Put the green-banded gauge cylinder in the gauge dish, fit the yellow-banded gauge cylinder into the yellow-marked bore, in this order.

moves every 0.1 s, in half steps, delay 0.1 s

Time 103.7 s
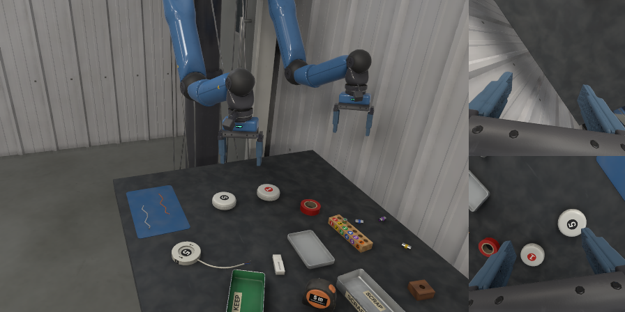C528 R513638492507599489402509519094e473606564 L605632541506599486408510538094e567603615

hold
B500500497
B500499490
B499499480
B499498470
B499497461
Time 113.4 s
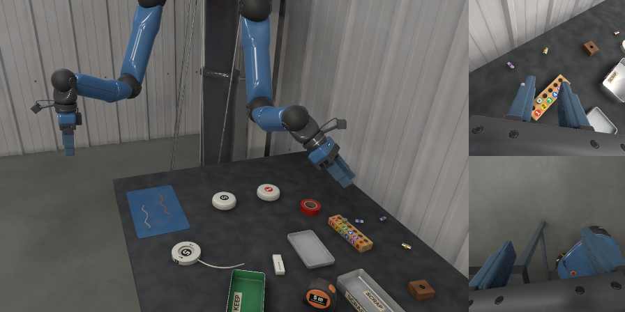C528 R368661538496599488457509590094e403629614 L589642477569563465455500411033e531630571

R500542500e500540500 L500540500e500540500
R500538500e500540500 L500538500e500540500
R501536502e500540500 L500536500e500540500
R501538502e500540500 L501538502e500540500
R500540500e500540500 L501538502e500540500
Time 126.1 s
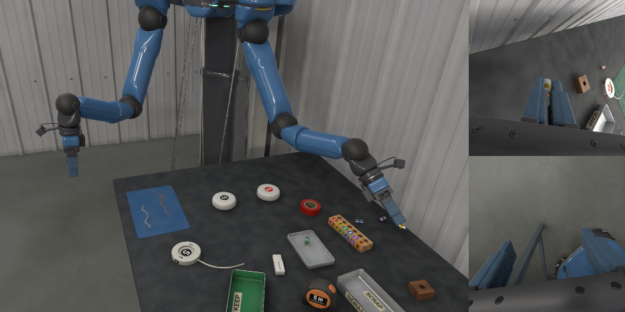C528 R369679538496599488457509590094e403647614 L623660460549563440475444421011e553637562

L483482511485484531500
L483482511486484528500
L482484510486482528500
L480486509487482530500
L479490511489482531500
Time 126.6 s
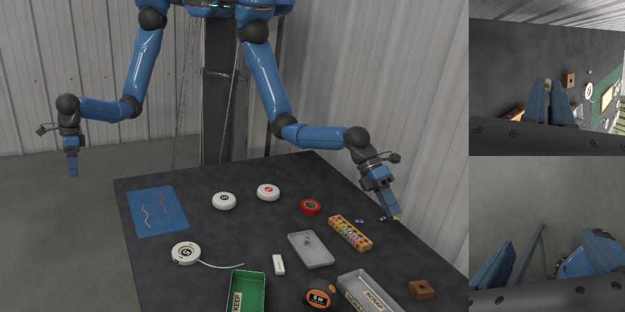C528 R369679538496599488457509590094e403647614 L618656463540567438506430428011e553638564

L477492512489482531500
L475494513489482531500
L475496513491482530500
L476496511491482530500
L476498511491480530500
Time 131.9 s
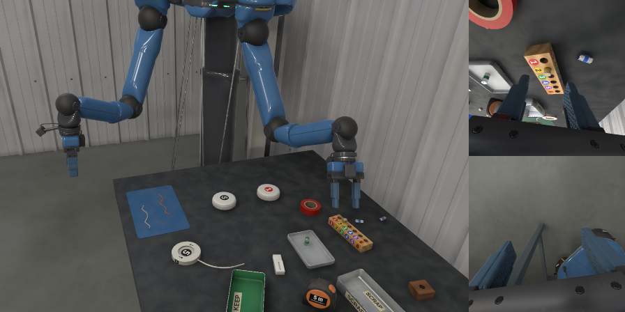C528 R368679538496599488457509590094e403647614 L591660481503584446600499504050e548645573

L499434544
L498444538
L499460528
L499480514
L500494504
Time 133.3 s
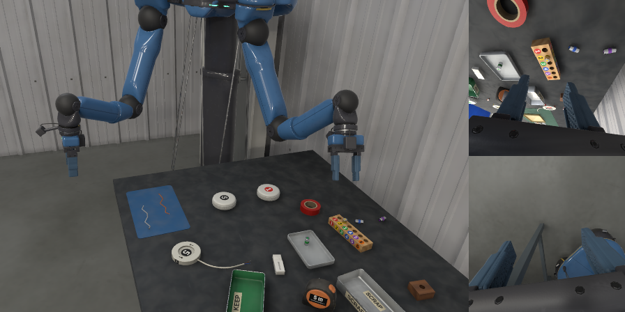C528 R369679538496599488457509590094e403647614 L591647490503584446600499504050e550645573

done
